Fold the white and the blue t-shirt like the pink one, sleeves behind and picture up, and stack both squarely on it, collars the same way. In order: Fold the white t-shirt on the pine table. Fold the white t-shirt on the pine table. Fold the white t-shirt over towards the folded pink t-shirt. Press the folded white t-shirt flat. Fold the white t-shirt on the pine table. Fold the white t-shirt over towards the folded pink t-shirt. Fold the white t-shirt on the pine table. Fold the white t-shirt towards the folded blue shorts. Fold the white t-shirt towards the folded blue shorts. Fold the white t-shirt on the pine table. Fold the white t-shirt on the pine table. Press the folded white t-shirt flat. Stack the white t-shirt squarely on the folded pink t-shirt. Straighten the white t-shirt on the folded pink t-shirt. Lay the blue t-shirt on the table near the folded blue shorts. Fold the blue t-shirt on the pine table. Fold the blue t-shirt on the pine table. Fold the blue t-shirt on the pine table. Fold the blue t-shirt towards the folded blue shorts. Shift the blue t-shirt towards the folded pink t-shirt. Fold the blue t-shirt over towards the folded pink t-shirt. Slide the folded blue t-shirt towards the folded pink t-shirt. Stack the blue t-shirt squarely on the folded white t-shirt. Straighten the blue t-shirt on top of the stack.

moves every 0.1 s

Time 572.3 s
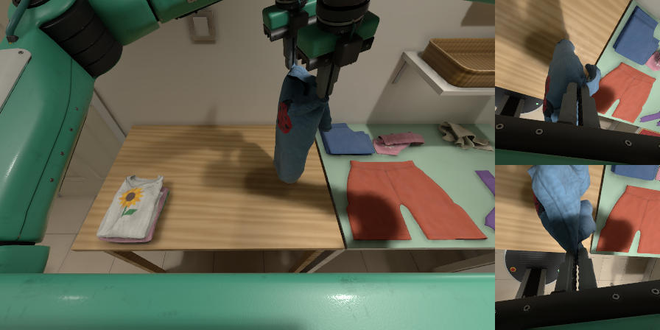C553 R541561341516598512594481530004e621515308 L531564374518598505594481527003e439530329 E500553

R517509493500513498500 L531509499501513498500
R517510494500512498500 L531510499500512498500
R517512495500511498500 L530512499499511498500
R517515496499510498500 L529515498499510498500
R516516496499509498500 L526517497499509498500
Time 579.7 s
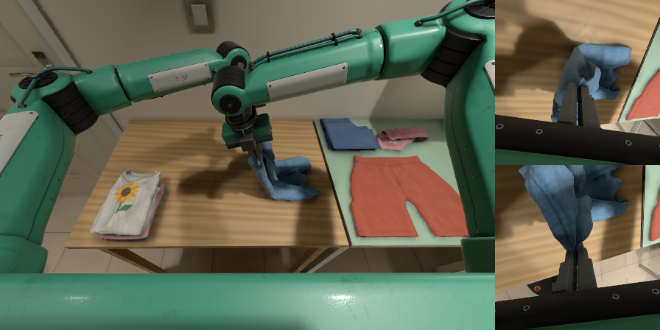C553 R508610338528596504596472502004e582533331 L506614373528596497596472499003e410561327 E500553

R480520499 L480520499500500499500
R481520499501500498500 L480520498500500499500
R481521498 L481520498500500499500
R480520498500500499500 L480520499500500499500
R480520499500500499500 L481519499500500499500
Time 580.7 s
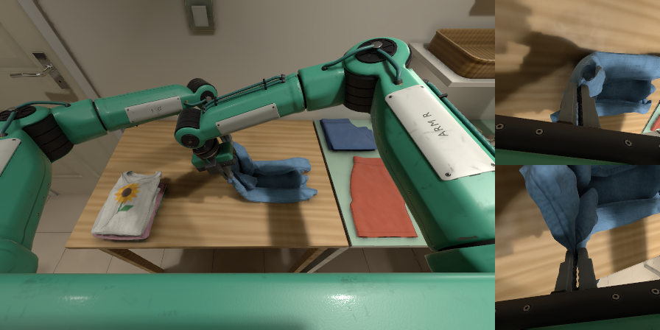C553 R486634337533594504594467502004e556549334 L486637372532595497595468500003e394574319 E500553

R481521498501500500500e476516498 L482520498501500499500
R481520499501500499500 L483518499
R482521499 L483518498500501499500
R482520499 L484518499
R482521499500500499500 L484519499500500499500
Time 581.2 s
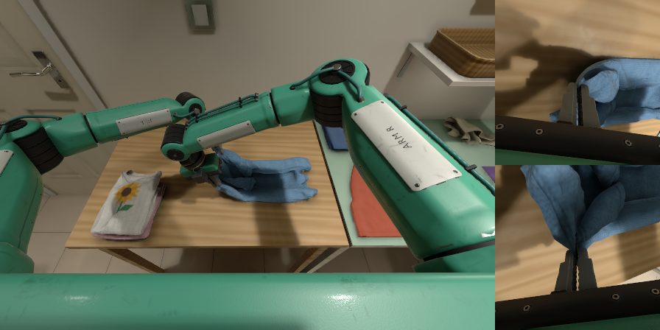C553 R476644337534594504594466502004e544557333 L476647372534594497594466499003e388578314 E500553

R481521500 L484518499
R481521499 L484518499500500498500
R482521499501500499500 L484517499
R482521499501500498500 L485517498500500498500
R482519499e479528489 L486516498
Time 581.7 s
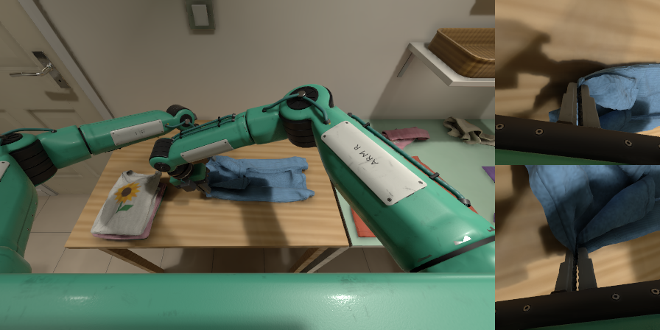C553 R466656337537593504593463502004e531568328 L468657372536593497593464499003e383583309 E500553

R486515499500500499500e484525490 L489513499
R492511499 L493509499500500499500
R497505499
hold
hold
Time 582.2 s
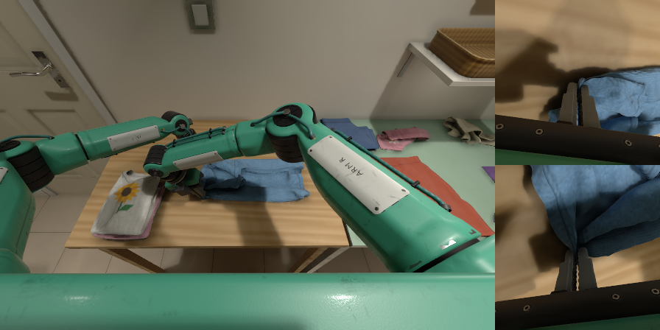C553 R461661337538593504593462502004e527574325 L464661372538593497593462500003e382585307 E500553

hold
hold
hold
L502499500
R502498499
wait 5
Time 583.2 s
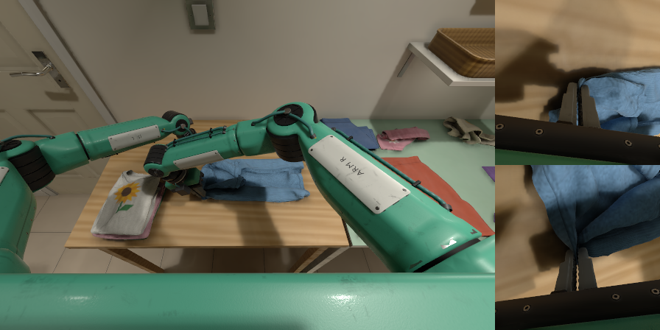C553 R461661337537593504593462502004e527574325 L464661372538593497593462500003e382585307 E500553

R501502499 L501502499501500501500
R501505499500500502510 L501504499501500502510
R501504499500500503500 L501503499500500503500
R500501499500500503513 L500501499500500503514
R500499499500500503500 L500499499500500503500
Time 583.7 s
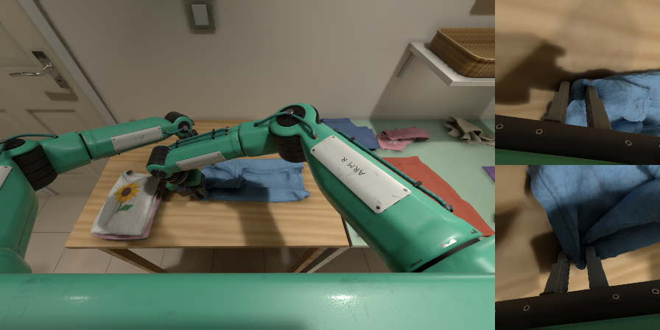C553 R461663337534594504594466502022e528575325 L464663372534594497594466500022e383585308 E500553

R499497499500500504500 L499496499500500504500
R498491500501500506500 L498491499500500506500
R497484499500500507508 L496484499500501508508
R496473499500500510500 L495473499500501510500
R495467499500500512500 L496466499500500511500e506476511
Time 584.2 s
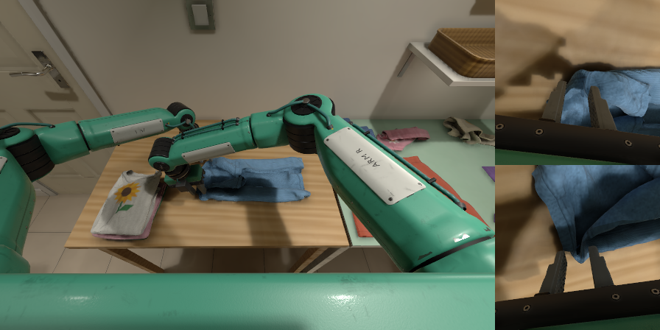C553 R459655337521598504598479502030e535571329 L462655372521598497598479499030e384580311 E500553

R497476499500500508500 L498476499500500508500e505482508
R500490499500500503500 L499490499500500504500
hold
hold
R510497499500500501500 L509497500
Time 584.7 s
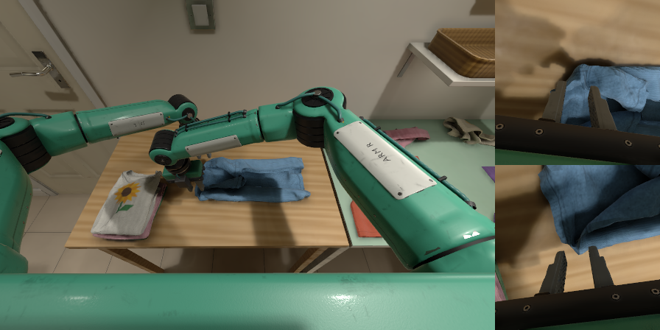C553 R459651337516599504599484502030e539568330 L461651372516599497599484499030e385575313 E500553

R521493499500500502505e523495506 L519493500500500502505
R534490500499501503500e537491508 L531489501501500503500
R542488500499501504500e547490508 L538488501501499504500
R546489500499500504500e553492506 L541489501501499504500
R547491499499500504505e554494503 L542491501501500504505
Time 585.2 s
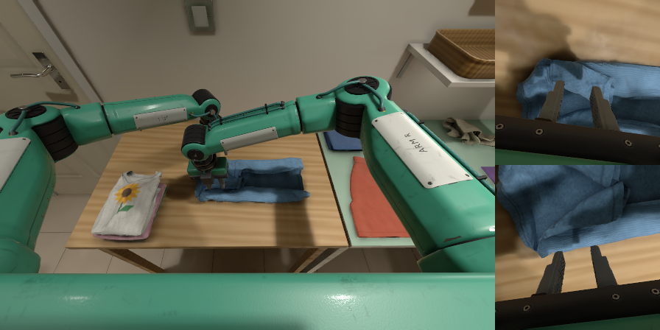C553 R478647337509600503600490502040e559565334 L478647373510599497600490500040e397573320 E500553

R547493499499500504500e554494500 L543493501501500504500
R547496499499500504500e552494497 L544495500501499504500
R547498499499500504500 L544497501501499504500
R547499500500500503504 L545499501500499503504
R547502499500500503500 L546502500500500503500
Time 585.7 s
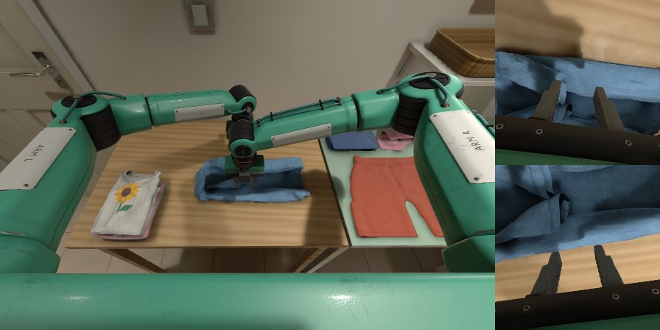C553 R503645338502600502600498502044e587561333 L502645374503600498600497501044e418572328 E500553

R546504499500500503500e550501485 L546504500501500503500
R546506499500500503500e547499483 L546505500501499503500
R545507499500500503500e544500481 L545507499500499503500
R544509499500500503500e542502479 L545509500500500503500
R542511499500500502503 L543510500501500503503
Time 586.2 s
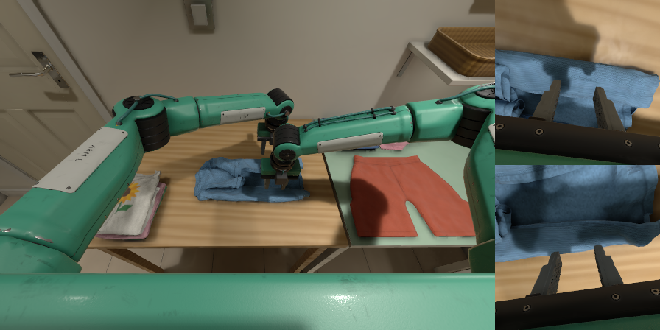C553 R527649339496600502600504502044e613561324 L526649375497600497600503502044e445575331 E500553

R534510499500500502500 L535509499501500502500
R524507499 L525507499501500501500
R511503499 L511503499
R502500499500500500500 L502500499
hold
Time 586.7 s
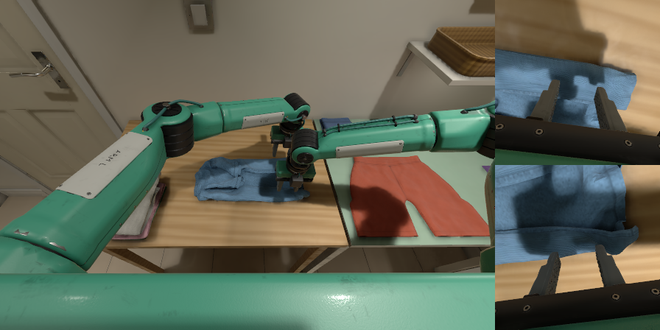C553 R535652339494600502600505502047e623562317 L535652375495600498600505502047e459577329 E500553

hold
L500498499
hold
hold
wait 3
R498499500 L497499499
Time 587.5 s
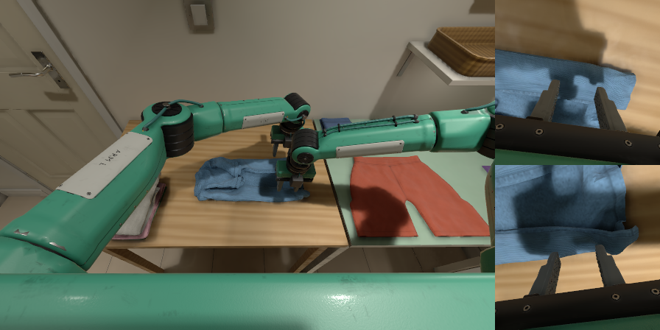C553 R535652339494600502600505502047e623562317 L535652375495600498600505502047e459577329 E500553

R497500500
hold
R499499499
hold
B500499500
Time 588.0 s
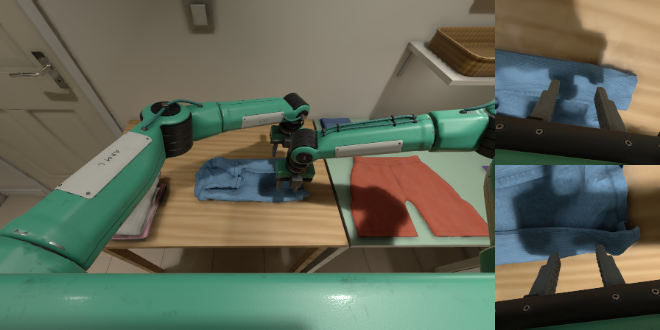C553 R535652339494600502600505502047e622563318 L534652375495600498600505502047e458577329 E500553

B500490500
B500475501
B500463502
B500462502
B500472501
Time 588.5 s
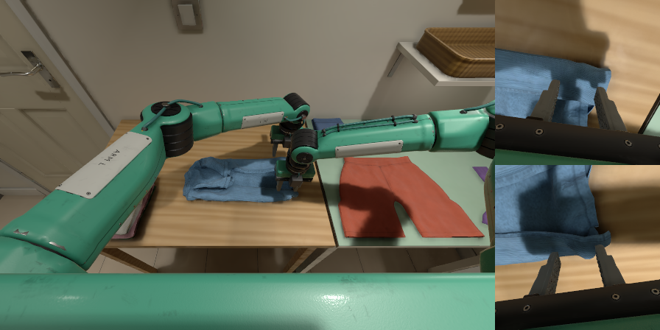C553 R535652339494600502600506502047e622563317 L534652375495600498600505502047e458577329 E500553

hold
hold
hold
hold
hold
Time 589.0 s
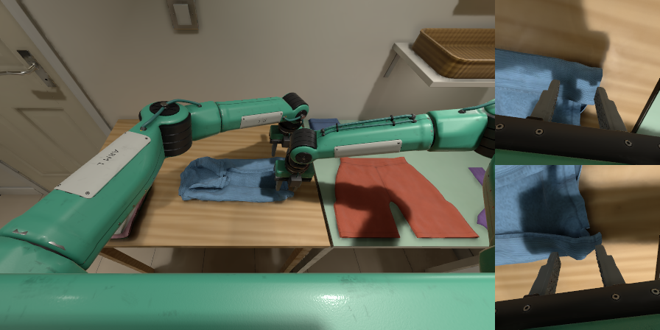C553 R535652339495600502600505502047e623562318 L535651375496600498600504502047e459576329 E500553

hold
hold
hold
hold
hold
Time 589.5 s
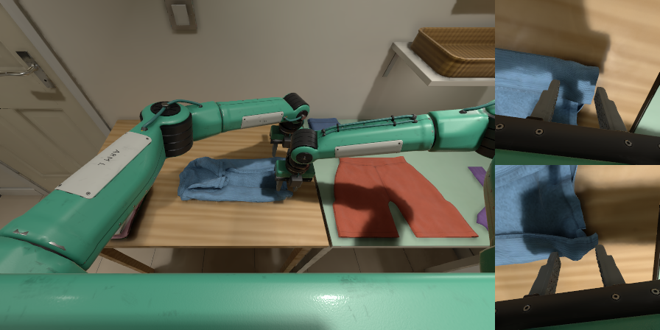C553 R535652339495600502600505502047e622563318 L534652375495600498600505502047e459577329 E500553

R502502500 L502502499
R504506500500500501500 L505506500500500501500
R506511501 L507511500500500502500
R507514502500501501500 L507514500500500502497
R505516501 L506516500
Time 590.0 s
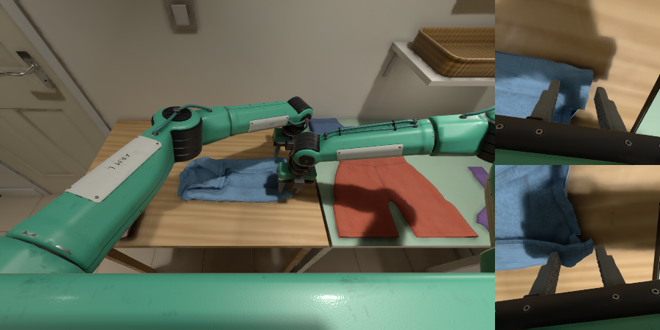C553 R537656340493600501600507502047e624565316 L537656376493600498600507502044e465579327 E500553

R503516500 L503517500
R501513500 L502514499
R501509500 L500510500
R500505499 L500504499
hold
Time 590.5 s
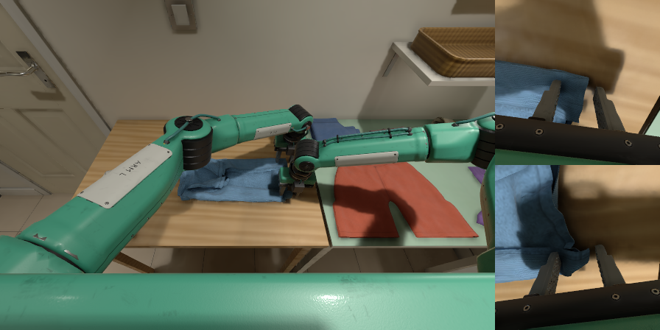C553 R539663341493600501600507502047e624569316 L539663376493600498600507502044e469583325 E500553

hold
hold
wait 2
R499500499 L499500499
R499501499 L499501499
R499502499 L499502499
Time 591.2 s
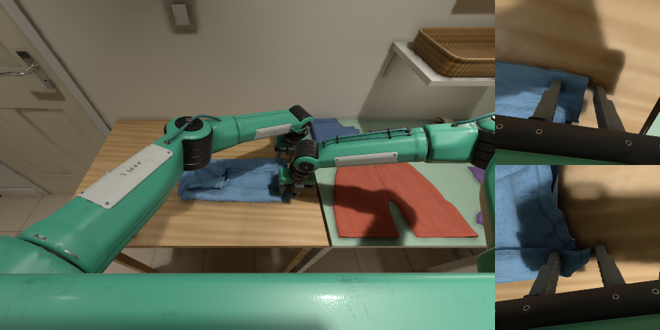C553 R539663341493600501600507502047e624569316 L539663376493600498600507502044e469583325 E500553

L498502499
R499501499 L498502498
R499502499 L499502498
R499502499 L499502499
R499502500
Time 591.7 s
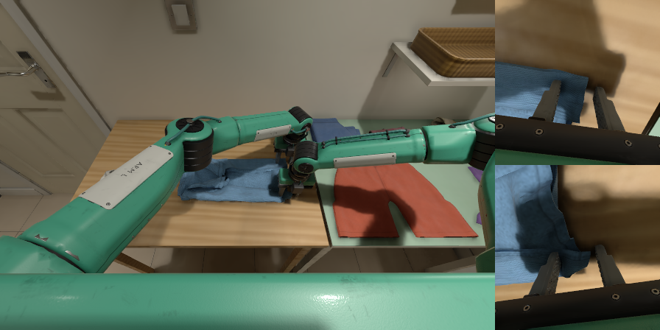C553 R539664341493600501600507502047e624570316 L539664376493600498600507502044e469584325 E500553

hold
hold
hold
R500501499500500500494 L499502499500500500495
hold
hold
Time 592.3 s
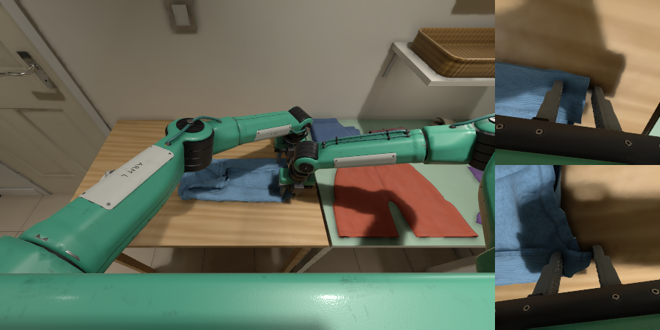C553 R539664341492600502600508502041e624570316 L539665376493600498600507502039e470584325 E500553

R500502499500500499497 L499501499
hold
hold
R500502499500500499497 L499502499500500500495
hold
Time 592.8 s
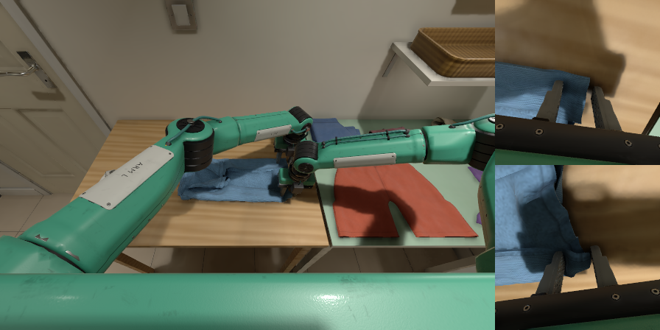C553 R538664341492600502600508502035e624570316 L539665376493600498600507502034e470584325 E500553

R501502499500500499497 L499501499
L499501499500500499500
R501502499500500499497 L499502499500500499494
hold
R501502499500500499497
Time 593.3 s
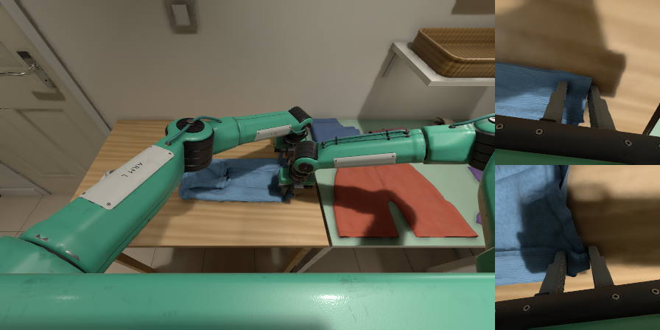C553 R539664341492600502600508502030e624570316 L539664376493600498600507502028e470584325 E500553

L499501499
R500502499500500499496 L499501499500500499495
L499502499
L500502499500500500497
R501502498
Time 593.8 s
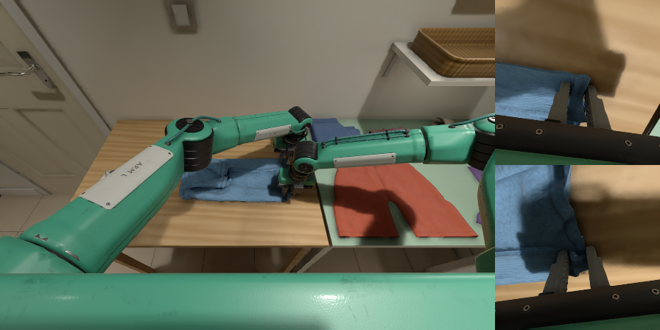C553 R538664341493600502600507502023e624570316 L538664376493600498600507502021e470584325 E500553

R501502498500500499495 L500502499500500499497
hold
R500502499500500500497 L499502499500500499497
hold
R501502499500500499496 L499502499500500500496
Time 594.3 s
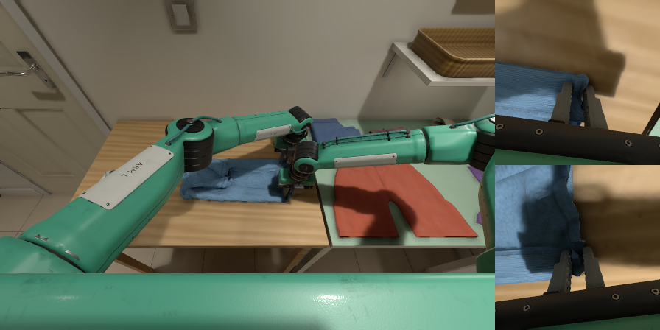C553 R538664341492600502600508502016e624570316 L539664376493600498600507501016e470584325 E500553

hold
R500503499500500499496 L499502499500500499496
hold
R501502499499500499497 L500502499
hold
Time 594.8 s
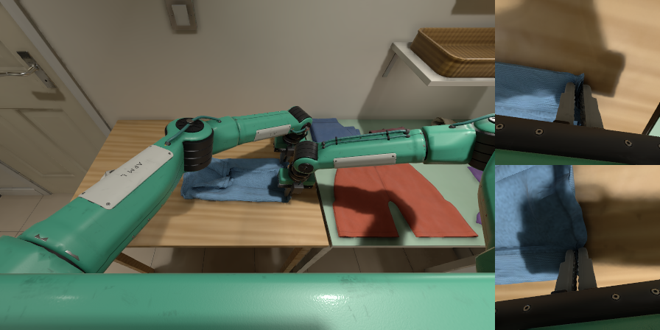C553 R539664341493600502600507502004e624570316 L538664377493600498600507501008e470584325 E500553

R500502499500500500500
hold
hold
hold
hold
hold
L499501499
R500503499
L499502499
R500502499
hold
R500502499
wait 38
R500503499
hold
R500502499
hold
hold
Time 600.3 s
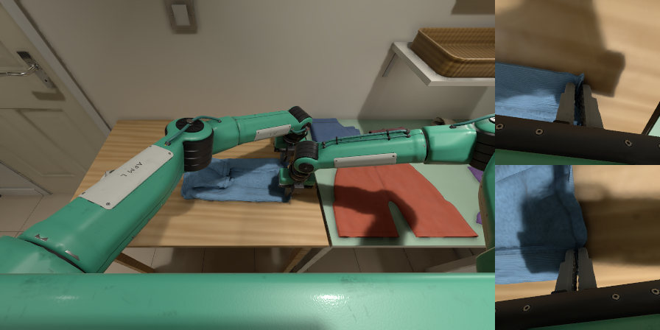C553 R539664341492600502600507502004e624570316 L539664376493600498600507501008e469584325 E500553

R499496499 L498496499
R498488499 L497488499501499500500
R495478499500501499500 L494478499501499500495
R492470499 L491470498
R489468498500500499500 L488467498
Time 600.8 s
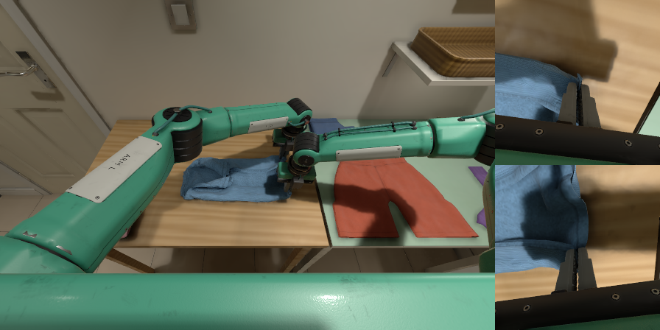C553 R536654341493600502600507501004e624566316 L536655376493600499600507502004e464579327 E500553

R487470499e493483507 L487468498500500499500
R485471500500500498500 L485471499499500498500
R483472500500500497500 L482472500499500497500
R479474499500500496500 L479474499500500497500
R479477499500500496500 L478476498500500497500
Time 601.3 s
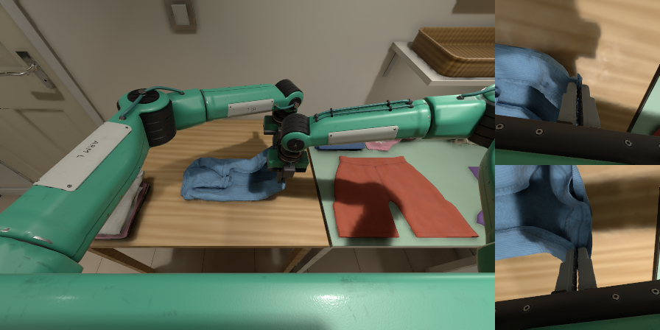C553 R528640340498600502600502501004e617558321 L527640376497600499600503502004e449571331 E500553

R481482499500500497500 L482482498500500497500
R486488499500500498500 L487487499500500498500
R493493499 L493493499500500499500
R498497500
hold
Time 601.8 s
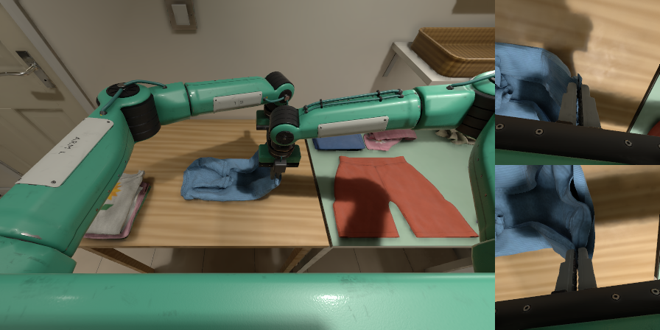C553 R523635340500600502600500501004e612555324 L523635376500600499600500502004e441568332 E500553

hold
hold
hold
B500506500
B500519500
B500535499
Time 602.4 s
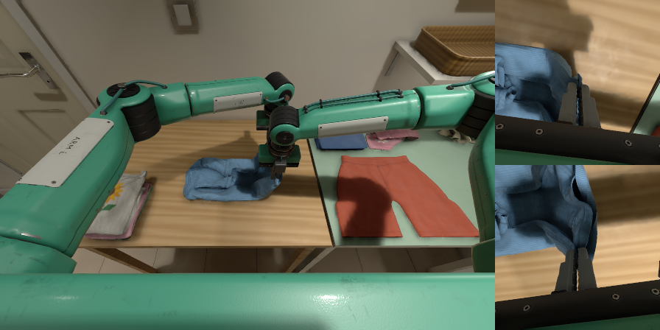C553 R522636340500600502600500501004e611555324 L522636375499600499600501502004e441568332 E500553

B500547499
L494499499 B499553500
R498499499500500499500 B499552500
B500544500
B500529500
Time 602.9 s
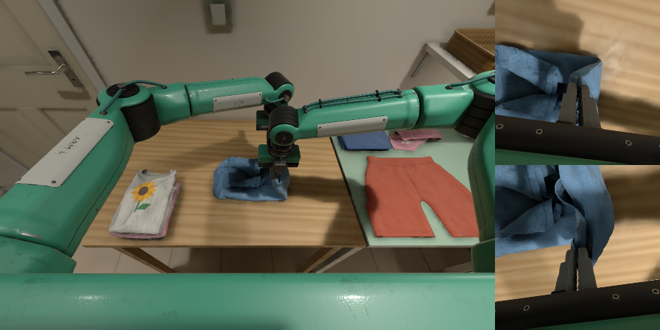C553 R524635340501600502600499501004e615555325 L523635376500600499600500502004e444568332 E500553

B500512500
hold
hold
hold
hold
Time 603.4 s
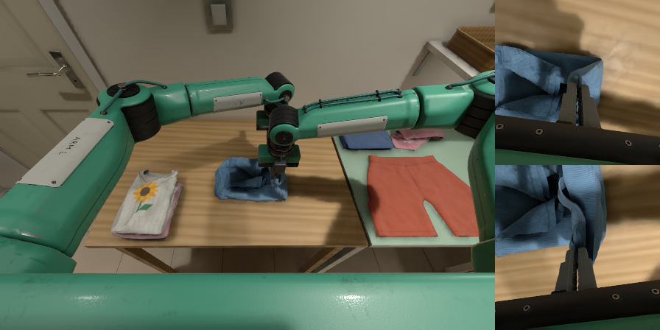C553 R523636340501600502600499501004e611555324 L522636375500600499600500502004e441568332 E500553

hold
hold
hold
hold
hold
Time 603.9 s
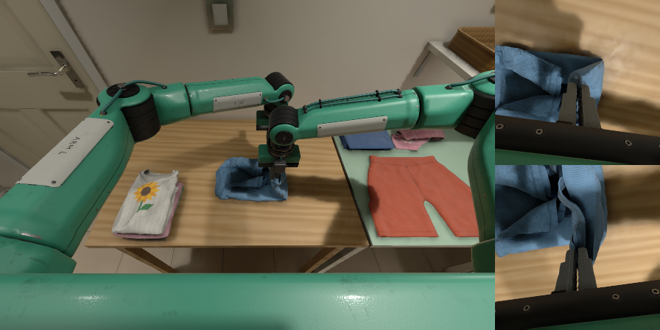C553 R523636340501600502600499501004e611555324 L523636375500600499600500502004e441568332 E500553

hold
R493499499500500499500 L493499499500500499500
R487500499500500498500 L487499499500500497500
R479501499500499496500 L479500499500500496500
R474501499500499495500 L473502499499500495500
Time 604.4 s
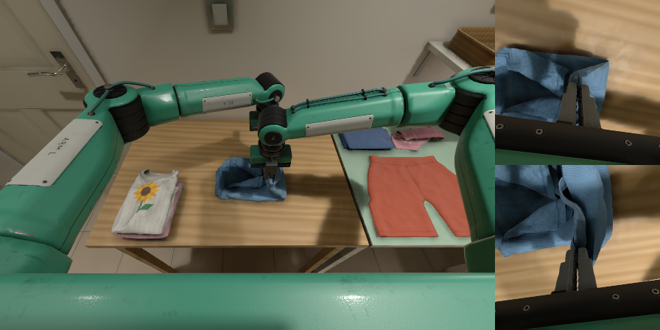C553 R517636340504600502600496502004e605556327 L516636375504600499600496502004e434569332 E500553

R471502498500500494500 L472503499499500494500
R472504498500500494500 L472504499500500493500
R473505498501500494500e461501512 L473504499500500493500
R474506499501500494500e460500511 L473506499500500493500
R475509499500500494500 L475510499500500494500
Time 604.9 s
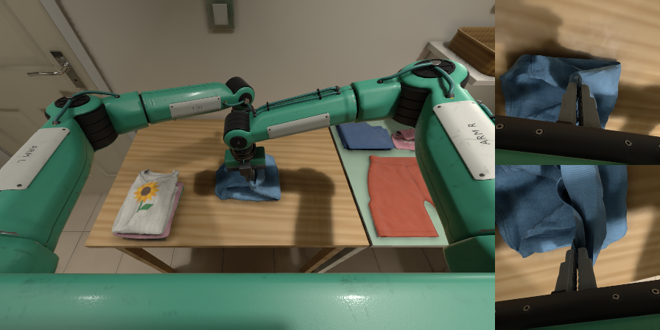C553 R502639340516599502599484502004e585556333 L502639375516599499599484502004e416572328 E500553

R477513499500500494500 L477513499500500494500
R478516499500500494500 L479516498500500494500
R480518499500500494500 L480518498500500493500
R481519498501500493500 L481518498500500493500
R482519498501500493500 L482519499500500493500
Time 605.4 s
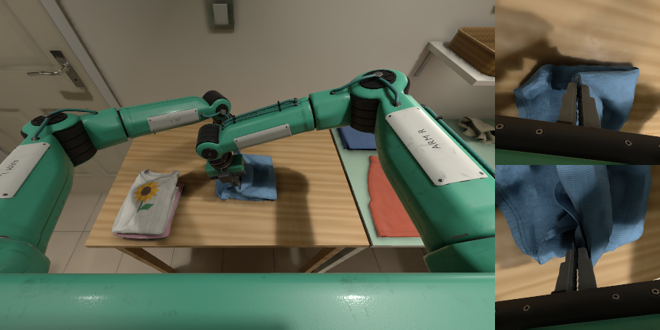C553 R491648339528596502596472501004e566562335 L492648375528596499596473502004e403579322 E500553

R483520499500499493500 L484520499500500493500
R485520499500499493500 L485519499500500493500
R489518498500500494500 L489516499500500494500
R493513498501500496500 L493512499500500495500
R497506499 L497506499
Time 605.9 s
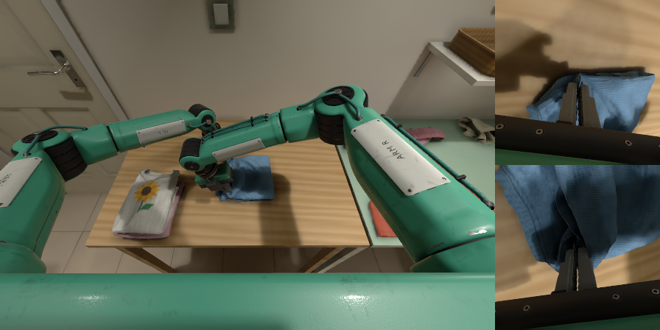C553 R485657339537593503593462502004e551569333 L485657375538593499593462502004e396586316 E500553

hold
hold
R501499499500500500500
hold
hold
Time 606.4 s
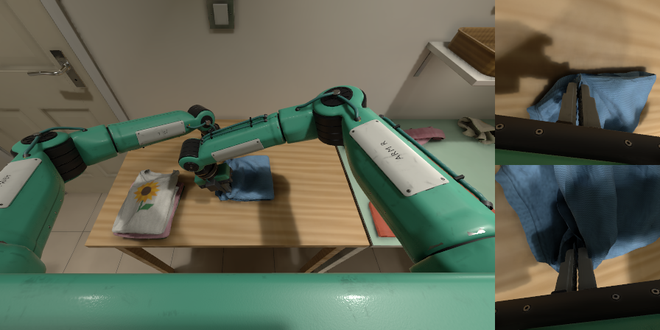C553 R485657339538593503593462502004e550569333 L485657375538593499593462502004e395587316 E500553

L502498499
R502500499 L503498499
hold
hold
hold
R497502499500500501500 L497502499500500501500
